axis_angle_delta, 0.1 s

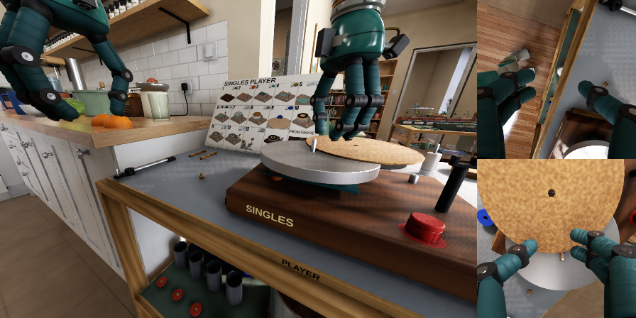R 460 -157 141, 1 1 -100, -99 -12 -1, 38, tips 0 -31 146, 12 24 147, -12 24 147. L 416 196 176, 0 0 -100, 96 -28 0, 50, tips 0 34 145, 12 -33 147, -12 -32 147. Base. Head 0 19. Camera 192 0 177, 95 0 -32, 0 -100 0

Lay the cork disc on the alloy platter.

right gripper: 2.9; thumb: 0.0 0.6 0.0; index: 0.0 -0.5 0.0; middle: 0.0 -0.5 0.0
left position: 0.0 0.0 0.0; gripper: 5.0; thumb: 0.0 0.0 0.0; index: 0.0 -0.1 0.0; middle: 0.0 0.0 0.0
